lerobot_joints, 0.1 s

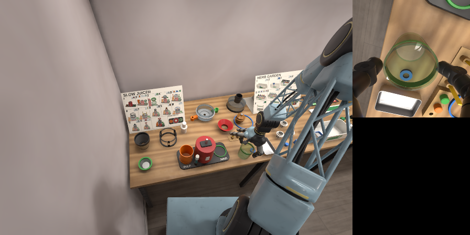R joints 37 43 10 123 -24 14 -34, 525 -247 98, 2 1 -100, 88 47 2, 85, tips 0 -57 176, 30 125 157, 0 51 178, -30 125 157. Torso joints 597. Base. Camera 18 202 984, 65 0 -76, -1 -100 0
{"j1.pos": 36.6, "j2.pos": 43.5, "j3.pos": 9.5, "j4.pos": 123.4, "j5.pos": -24.4, "j6.pos": 14.0, "j7.pos": -34.0, "grip.pos": 56, "thumb_x.pos": 0.0, "thumb_y.pos": -57.4, "thumb_z.pos": 176.0, "index_x.pos": 30.3, "index_y.pos": 124.6, "index_z.pos": 156.7, "middle_x.pos": 0.0, "middle_y.pos": 50.8, "middle_z.pos": 178.1, "ring_x.pos": -30.3, "ring_y.pos": 124.7, "ring_z.pos": 156.8, "t1.pos": 596.5, "forward.pos": 0.0, "left.pos": 0.0, "turn_left.pos": 0.0}

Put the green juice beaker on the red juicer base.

{"j1.pos": 36.6, "j2.pos": 43.5, "j3.pos": 9.5, "j4.pos": 123.4, "j5.pos": -24.4, "j6.pos": 14.0, "j7.pos": -34.0, "grip.pos": 51, "thumb_x.pos": 0.0, "thumb_y.pos": -54.5, "thumb_z.pos": 176.1, "index_x.pos": 30.3, "index_y.pos": 124.4, "index_z.pos": 156.9, "middle_x.pos": 0.0, "middle_y.pos": 45.8, "middle_z.pos": 178.1, "ring_x.pos": -30.3, "ring_y.pos": 124.9, "ring_z.pos": 156.9, "t1.pos": 596.5, "forward.pos": 0.2, "left.pos": 0.0, "turn_left.pos": 0.0}
